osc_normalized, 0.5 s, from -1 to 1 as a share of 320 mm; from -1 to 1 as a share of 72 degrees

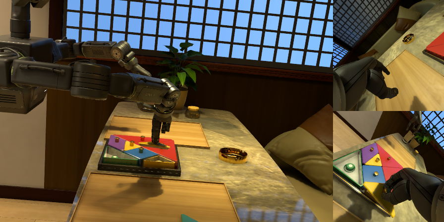R 534 -62 120, -2 -8 -100, -1 100 -8, 8, tips 13 28 104, 20 48 105, 5 48 105, -9 35 47, -18 35 43. L 471 381 201, 10 0 -99, -99 0 -10, 25, tips 12 -13 104, 13 -66 105, 5 -37 62, -8 -34 55, -18 -33 50. Base. Camera 504 -1380 539, 4 97 -23, 99 -2 10

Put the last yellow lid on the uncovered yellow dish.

[0.041, 0.057, -0.086, -0.004, -0.001, 0.073, 1.00, 0.000, 0.000, 0.000, 0.000, 0.000, 0.000, 0.000, 0.000, 0.000, 0.000, 0.000, 0.000, 0.000, 0.000, 0.000, 0.000, 0.001, 0.000, 0.000, 0.000, 0.000, 0.39, 0.000, 0.000, 0.000, 0.000, 0.000, 0.000, 0.000, 0.000, 0.000, 0.000, 0.000, 0.000, 0.000, 0.000, 0.000, 0.000, 0.000, 0.000]
